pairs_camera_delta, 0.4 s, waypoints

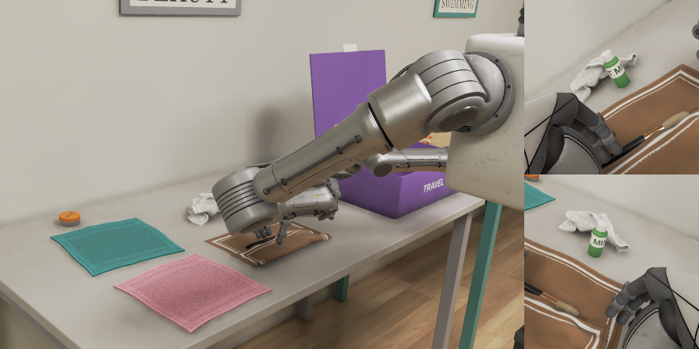R 157 103 1640, -16 99 5, -71 -15 69, 63, tips 12 11 134, 25 91 135, 7 91 135, -12 91 132. L 28 157 1540, -4 92 40, 70 31 -65, 31, tips 15 -26 135, 25 -73 135, 7 -73 135, -11 -74 131. Base. Camera 667, 7 -95 -31

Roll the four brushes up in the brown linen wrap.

R: position x=+2 y=-3 z=+6 rotation rx=-1.1 ry=+0.3 rz=-1.3 grip=+1 thumb thumb_x=+0 thumb_y=+0 thumb_z=+0 index index_x=+0 index_y=+0 index_z=+0 middle middle_x=+0 middle_y=+0 middle_z=+0 ring ring_x=+0 ring_y=+0 ring_z=+0 | L: position x=+18 y=-5 z=+8 rotation rx=-11.2 ry=+2.1 rz=-9.2 grip=-1 thumb thumb_x=+1 thumb_y=-1 thumb_z=+0 middle middle_x=+0 middle_y=+0 middle_z=+0 ring ring_x=+0 ring_y=-1 ring_z=+0 | base forward=+0 left=+0 turn_left=+0.0
